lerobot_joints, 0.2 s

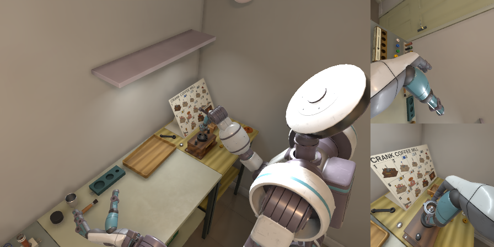R joints 32 9 -3 120 -23 -107 74, 665 -317 991, 36 11 -93, 24 -97 -2, 28, tips 21 24 153, 22 89 155, 9 56 79. L joints 15 20 48 134 49 -66 97, 540 543 1251, 88 -47 11, -47 -80 36, 119, tips 21 14 152, 30 -130 154, 6 -130 154. Torso joints 530. Base. Camera 38 754 2001, 46 -63 -63, -79 -62 4
{"right_j1.pos": 32.2, "right_j2.pos": 8.8, "right_j3.pos": -3.0, "right_j4.pos": 119.8, "right_j5.pos": -23.0, "right_j6.pos": -107.2, "right_j7.pos": 73.6, "right_grip.pos": 24, "right_thumb_x.pos": 21.3, "right_thumb_y.pos": 23.7, "right_thumb_z.pos": 153.0, "right_index_x.pos": 22.0, "right_index_y.pos": 89.1, "right_index_z.pos": 154.9, "right_middle_x.pos": 8.6, "right_middle_y.pos": 55.7, "right_middle_z.pos": 79.1, "left_j1.pos": 15.2, "left_j2.pos": 19.9, "left_j3.pos": 48.0, "left_j4.pos": 133.6, "left_j5.pos": 49.1, "left_j6.pos": -66.3, "left_j7.pos": 97.1, "left_grip.pos": 100, "left_thumb_x.pos": 21.4, "left_thumb_y.pos": 13.5, "left_thumb_z.pos": 151.9, "left_index_x.pos": 29.9, "left_index_y.pos": -129.6, "left_index_z.pos": 153.6, "left_middle_x.pos": 5.8, "left_middle_y.pos": -130.1, "left_middle_z.pos": 154.5, "t1.pos": 529.7, "forward.pos": 0.0, "left.pos": 0.0, "turn_left.pos": 0.0}

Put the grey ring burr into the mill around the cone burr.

{"right_j1.pos": 30.0, "right_j2.pos": 8.6, "right_j3.pos": -3.0, "right_j4.pos": 118.4, "right_j5.pos": -23.1, "right_j6.pos": -104.3, "right_j7.pos": 75.5, "right_grip.pos": 11, "right_thumb_x.pos": 22.4, "right_thumb_y.pos": 36.4, "right_thumb_z.pos": 151.0, "right_index_x.pos": 23.4, "right_index_y.pos": 77.1, "right_index_z.pos": 152.8, "right_middle_x.pos": 8.6, "right_middle_y.pos": 55.7, "right_middle_z.pos": 79.0, "left_j1.pos": 15.2, "left_j2.pos": 19.8, "left_j3.pos": 48.0, "left_j4.pos": 133.5, "left_j5.pos": 49.1, "left_j6.pos": -66.2, "left_j7.pos": 97.0, "left_grip.pos": 100, "left_thumb_x.pos": 21.3, "left_thumb_y.pos": 13.5, "left_thumb_z.pos": 151.9, "left_index_x.pos": 29.9, "left_index_y.pos": -129.5, "left_index_z.pos": 153.6, "left_middle_x.pos": 5.8, "left_middle_y.pos": -130.1, "left_middle_z.pos": 154.5, "t1.pos": 530.2, "forward.pos": 0.0, "left.pos": -0.1, "turn_left.pos": 0.0}
